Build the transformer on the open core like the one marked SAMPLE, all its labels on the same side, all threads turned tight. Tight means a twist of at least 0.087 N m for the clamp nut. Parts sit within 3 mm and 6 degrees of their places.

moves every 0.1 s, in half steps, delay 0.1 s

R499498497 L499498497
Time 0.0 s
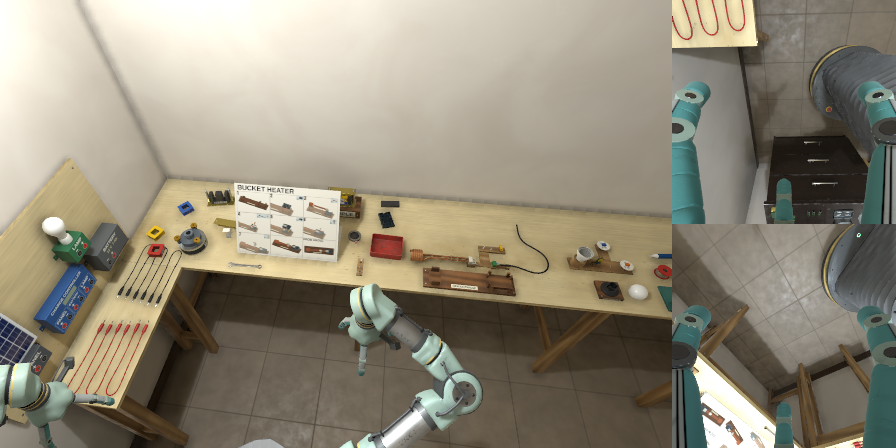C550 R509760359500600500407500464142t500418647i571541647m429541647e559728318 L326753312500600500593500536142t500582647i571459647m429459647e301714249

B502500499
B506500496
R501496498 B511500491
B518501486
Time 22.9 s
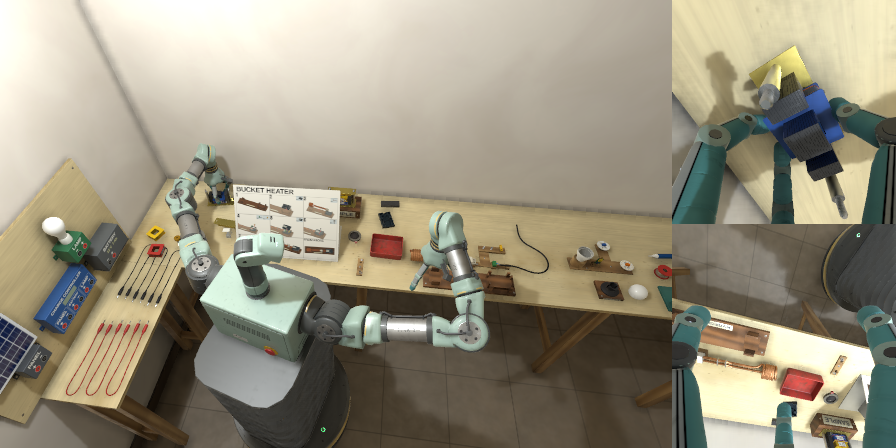C550 R565760416500600500407500538142t500418647i571541647m429541647e573728352 L352815563500600500506500400047t500554646i517488647m483488647e345755493

Lt500519498i508496498m492496498
Lt500522496i508496498m492496498
Lt500513498i510494499m490494499
Lt500498501i507497501m493497501
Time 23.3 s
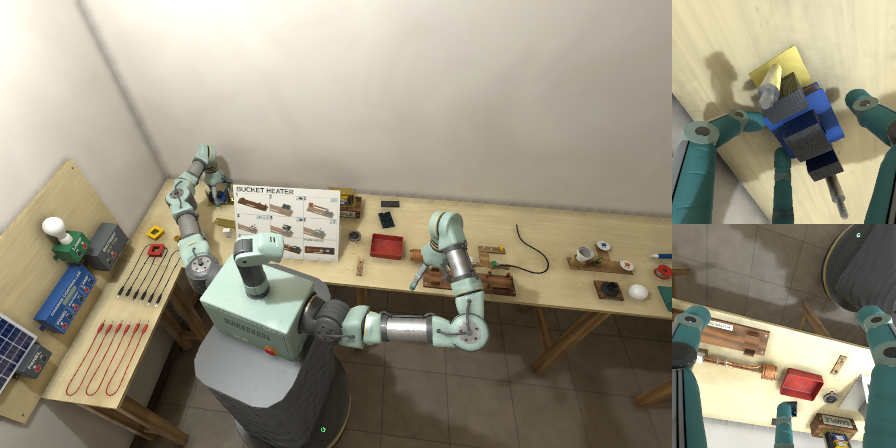C550 R565760417500600500407500538142t500418647i571541647m429541647e573728352 L352815563500600500506500400070t500573644i524485645m476485645e345755493

Lt500492503i504498502m496499502
Lt500491503i501501502
Lt500495501
hold
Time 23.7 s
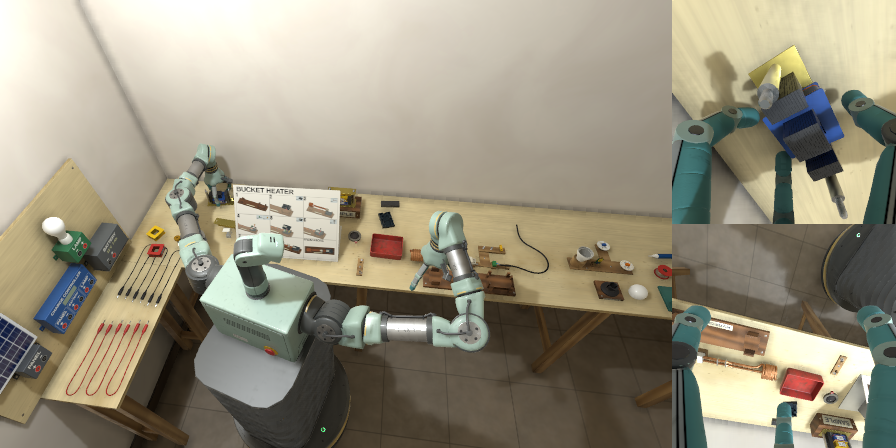C550 R565760417500600500407500538142t500418647i571541647m429541647e573728352 L352815563500600500506500400074t500566647i530482646m471482646e345755493

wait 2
L499480497
L499460497
L499432497
L498410495
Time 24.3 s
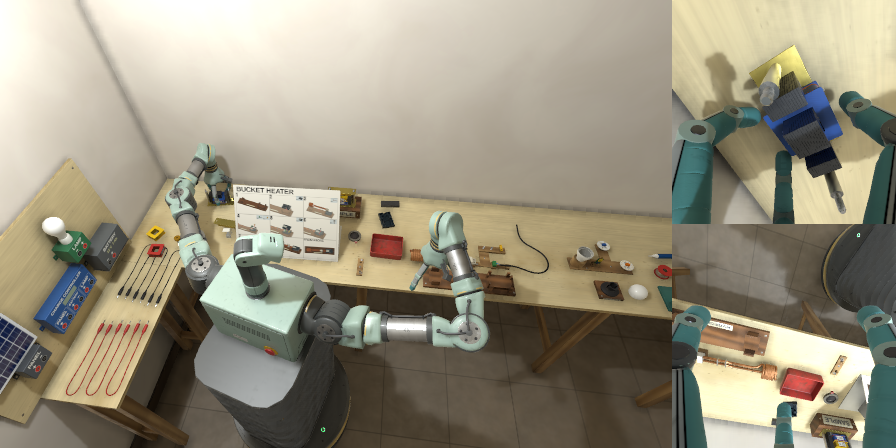C550 R565760417500600500407500538142t500418647i571541647m429541647e573728352 L352814563500600500506500400073t500565646i529483647m471483646e345754493

L485390484500504500500
L464384468500508500500
L431408439500518500500
L400444413500526500500
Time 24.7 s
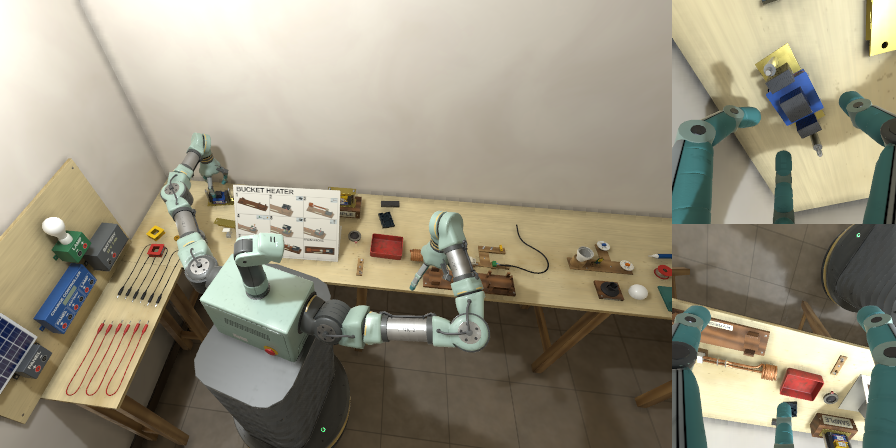C550 R565760417500600500407500538142t500418647i571541647m429541647e573728352 L350798562500600500504500400073t500565646i529483647m471483646e343746491

L377478396498534499500
L369494389498536499500
L368498387498538499500
L369498388500536500500
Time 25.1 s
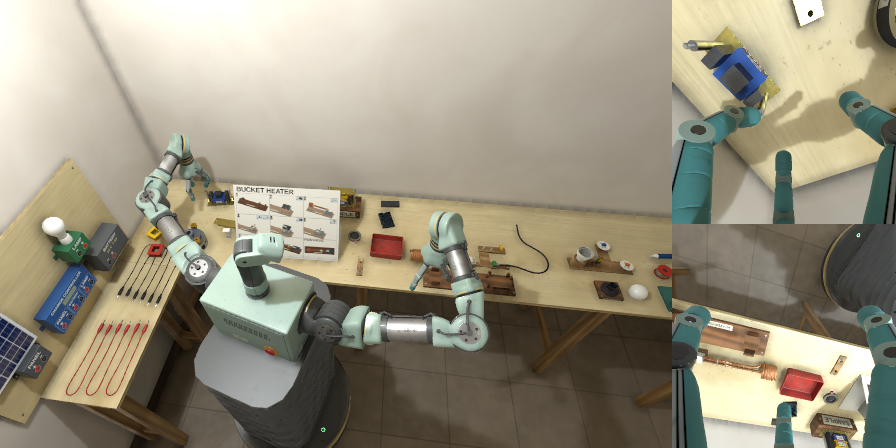C550 R565760416500600500407500538142t500418647i571541647m429541647e573728352 L333792547500600500488500401073t500565646i529483647m471483646e324743478

L370498386500536500500
L371500388500536500500
L375508390498536499500
L384520399498534499500
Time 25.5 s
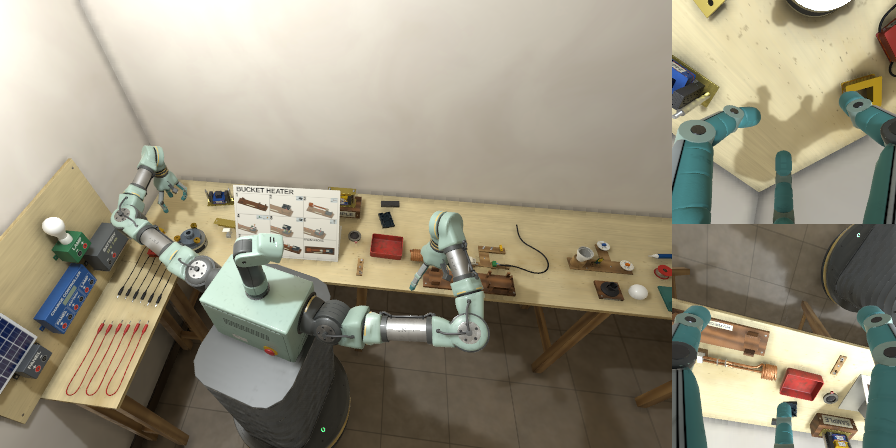C550 R565760416500600500407500538142t500418647i571541647m429541647e573728352 L312792530500600500469500405073t500565646i529483647m471483646e309747461

L406544418500526500500
L432562442500520500500
L461568466e485522462
L482560483e495516482
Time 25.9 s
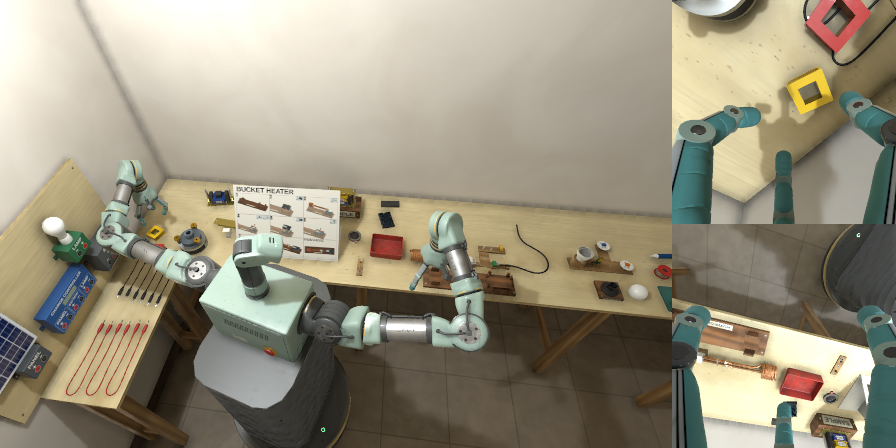C550 R565760416500600500407500538142t500418647i571541647m429541647e573728352 L296797516501600500454501411073t500565646i529483647m471483646e302751447

L493540492e499512493
Le501506498
hold
hold
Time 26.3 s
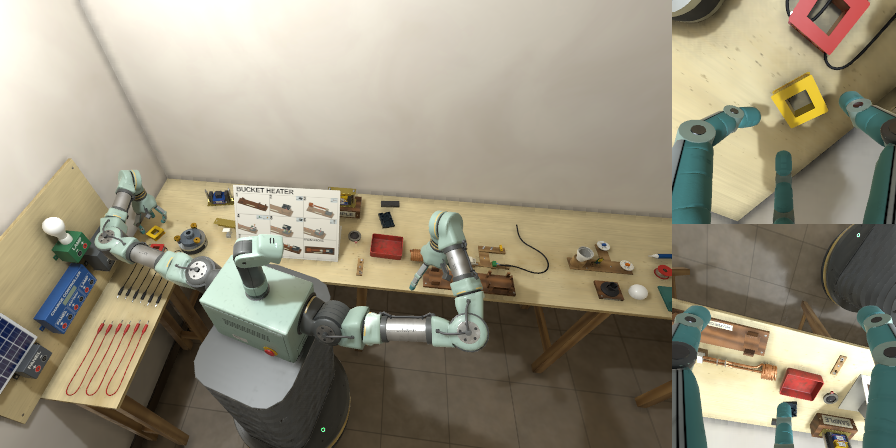C550 R565760417500600500407500538142t500418647i571541647m429541647e573728352 L293806514500600500452500412073t500565646i529483647m471483646e301753444

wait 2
L501498498
L501500498
L501508498
L501520498
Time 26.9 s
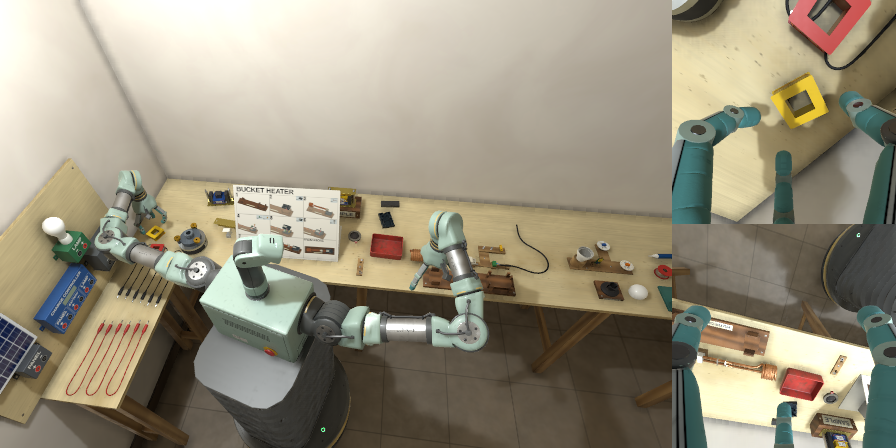C550 R565760417500600500407500538142t500418647i571541647m429541647e573728352 L293806514500600500452500412073t500565646i529483647m471483646e301753444

L501536498
L500548500500502500500
L500550500
L498546499
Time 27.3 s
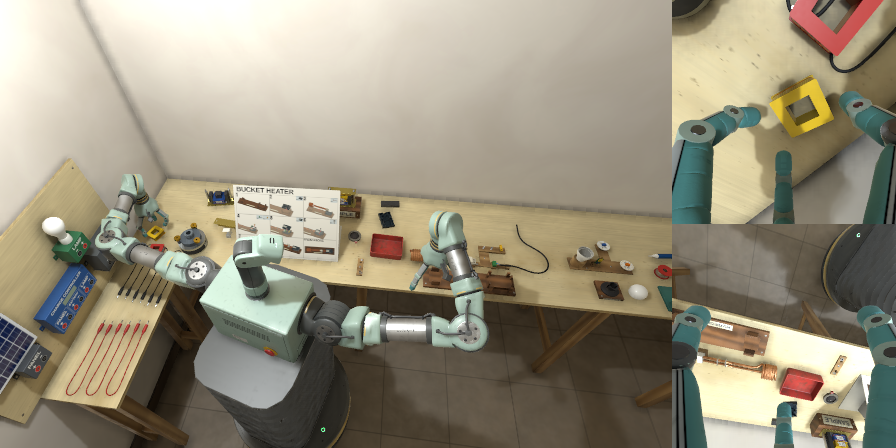C550 R565760417500600500407500538142t500418647i571541647m429541647e573728352 L294812514500600500452500413073t500565646i529483647m471483646e301754444

L500538500
L500528500
L501518498
hold
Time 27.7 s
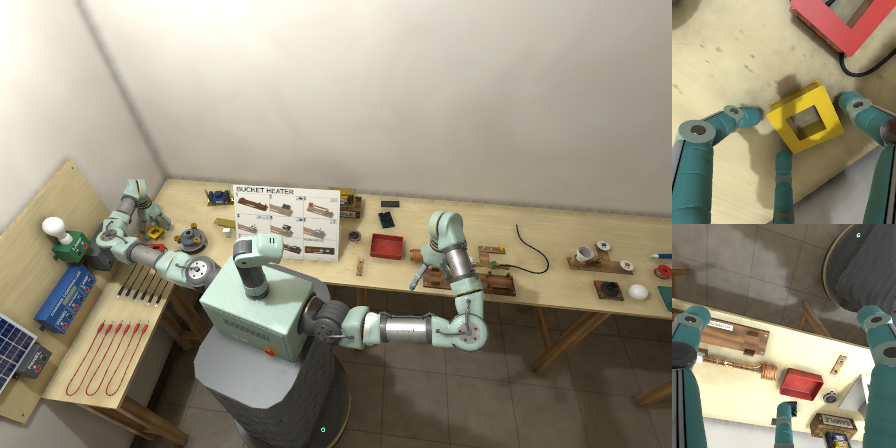C550 R565760417500600500407500538142t500418647i571541647m429541647e573728352 L293818514500600500451500413073t500565646i529483647m471483646e301754445

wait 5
L500496500
hold
hold
hold
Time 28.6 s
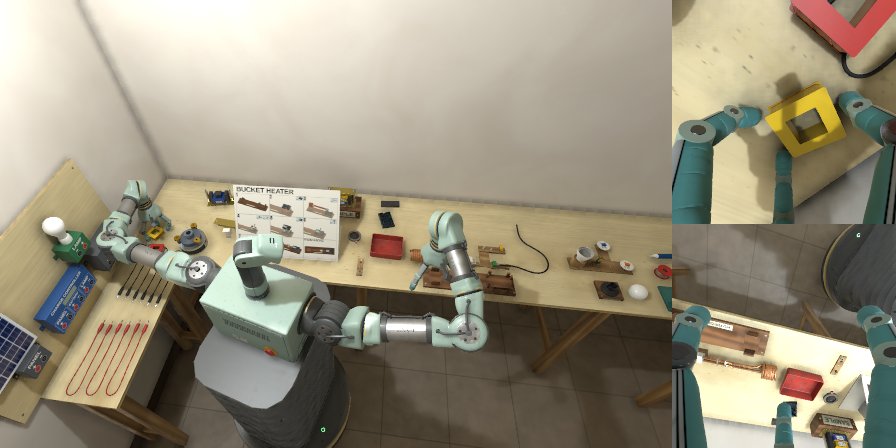C550 R565760417500600500407500538142t500418647i571541647m429541647e573728352 L293819514500600500451500413073t500565646i529483647m471483646e301754445

L501496498
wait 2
Lt500485500i490506500m510506500
hold
Lt500488500i490506500m510506500
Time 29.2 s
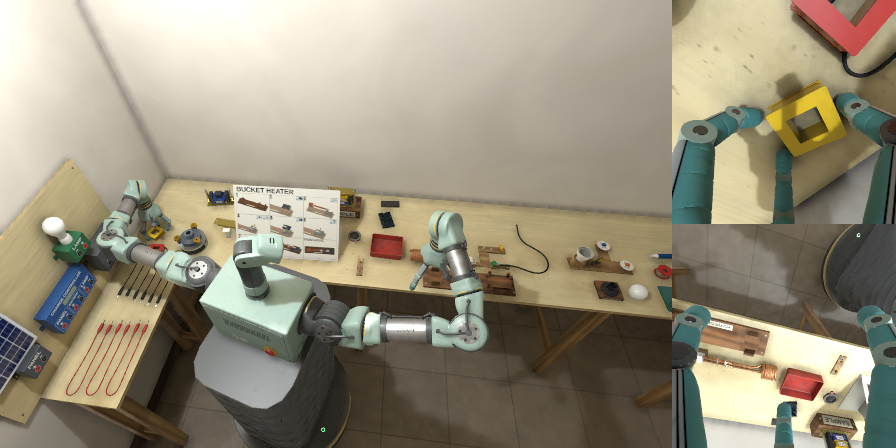C550 R565760417500600500407500538142t500418647i571541647m429541647e573728352 L293819515500600500451500413063t500558647i526485647m475485647e301754445

Lt500492500i493504500m507505500
Lt500489500i491507498m508507499
Lt500486500i489509497m510509498
Lt500483499i489511495m510511496
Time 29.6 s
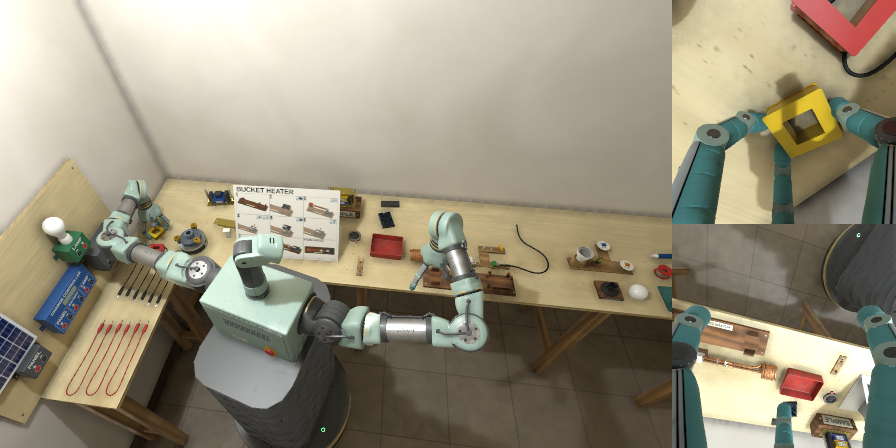C550 R565760417500600500407500538142t500418647i571541647m429541647e573728352 L293819515500600500451500413050t500554647i519487648m481487648e301754445

Lt500481498i490513494m510513494
Lt500478497i493514493m506513494
Lt500476496i496514494m503514495
hold
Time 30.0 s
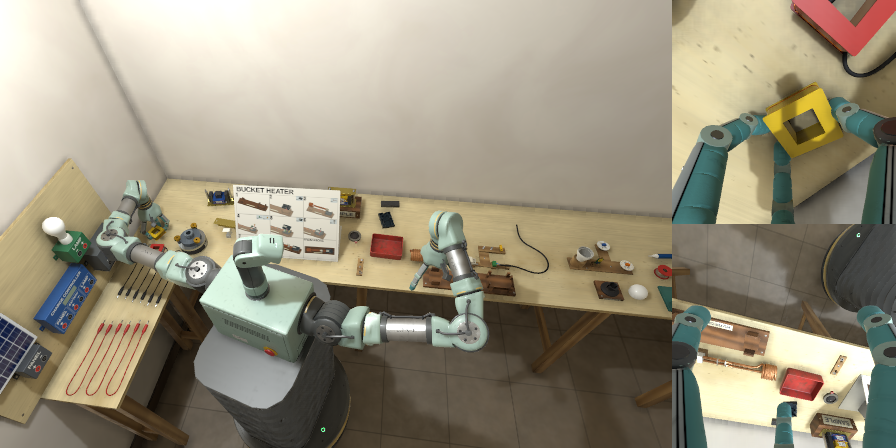C550 R565760417500600500407500538142t500418647i571541647m429541647e573728352 L293819515500600500451500413047t500554647i516488647m483488648e301754445

hold
L501480498
L501460498
L501430498
L501408498
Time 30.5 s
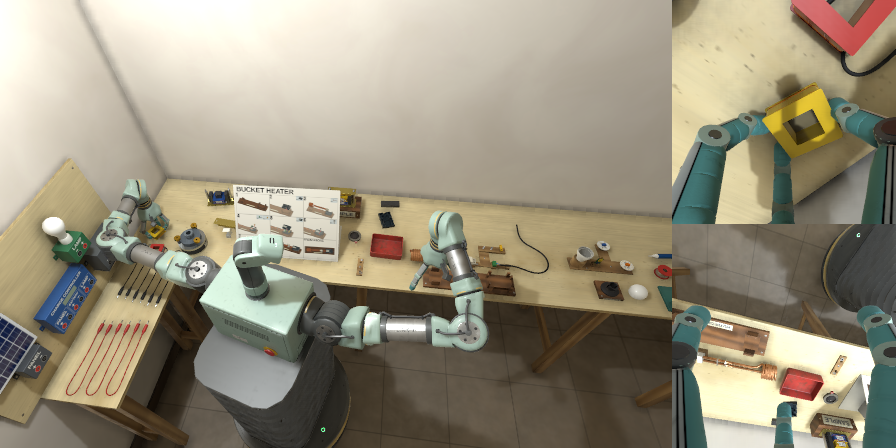C550 R565760417500600500407500538142t500418647i571541647m429541647e573728352 L293817515500600500451500413047t500553647i517488646m483488647e301754445

L508382502500508500500
L519370507500520500500
L543386522500550500500
L566418538499580502500
